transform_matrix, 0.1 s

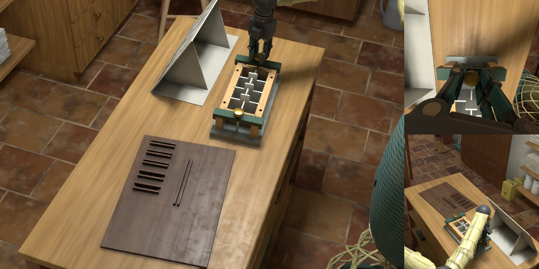R 643 -459 121, 0 0 -100, -97 25 0, 29. Camera 345 1178 1415, 20 -67 -72, -95 -31 2
matrix: -0.248 -0.969 0.002 0.643 -0.969 0.248 -0.001 -0.459 0.000 -0.002 -1.000 0.121; gripper: 0.029

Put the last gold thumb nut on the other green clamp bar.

matrix: -0.521 -0.854 0.001 0.644 -0.854 0.521 0.000 -0.459 0.000 -0.001 -1.000 0.121; gripper: 0.020
